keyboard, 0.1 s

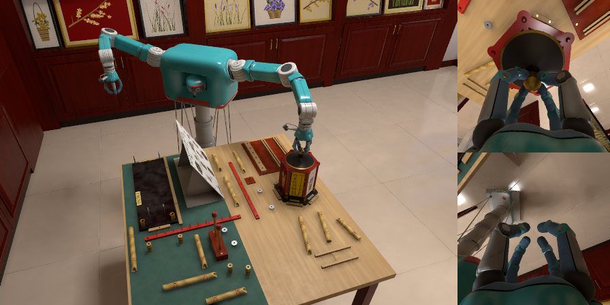R -677 845 1754, 0 100 0, -44 0 90, 21, tips 0 -17 123, 17 0 123, 0 17 123, -17 0 123. L 331 923 1261, 0 100 0, -38 0 92, 21, tips 0 16 122, 19 0 122, 0 -18 122, -16 0 123. Base. Camera 1178, -1 59 80, 100 2 0

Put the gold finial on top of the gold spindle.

L> r1 thumb 0 3 1 index 4 0 1 middle 1 -5 2 ring -4 0 1
